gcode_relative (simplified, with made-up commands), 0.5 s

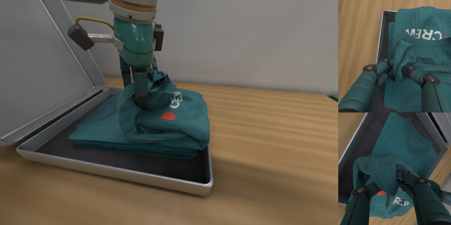R 436 125 142, 26 24 -94, 77 53 35, 5, tips 0 -17 145, 12 6 147, -12 5 146. L 618 132 134, 3 -34 -94, -100 -3 -2, 2, tips 0 20 144, 12 1 144, -12 0 146. Base. Head 8 34. Camera 196 12 261, 82 12 -56, 14 -99 0

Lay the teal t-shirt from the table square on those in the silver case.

T1 G91 G1 X2.2 Y3.1 Z9.9 A-5.2 B-3.8 C16.4 S0.0
T1 M100 (middle) 0.0 1.2 1.0
T2 G91 G1 X-0.4 Y0.2 Z7.7 A-1.7 B0.7 C0.0 S0.6
